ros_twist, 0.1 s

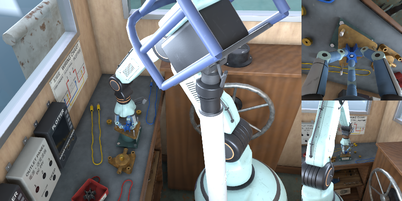R 432 -10 81, -1 1 -100, -42 91 1, 16, tips 0 -16 146, 14 7 146, -14 7 146. Base. Camera -201 651 1010, 45 -60 -66, -83 -56 -5

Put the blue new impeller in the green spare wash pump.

twist: {linear: {x: 0.000, y: 0.001, z: 0.019}, angular: {x: 0.00, y: 0.00, z: 0.00}}
gripper: {position: 0.001}
thumb: {thumb_x: 0.000, thumb_y: 0.000, thumb_z: 0.000}
index: {index_x: 0.000, index_y: 0.000, index_z: 0.000}
middle: {middle_x: 0.000, middle_y: 0.000, middle_z: 0.000}
cmd_vel: {linear: {x: 0.000, y: 0.000}, angular: {z: 0.00}}
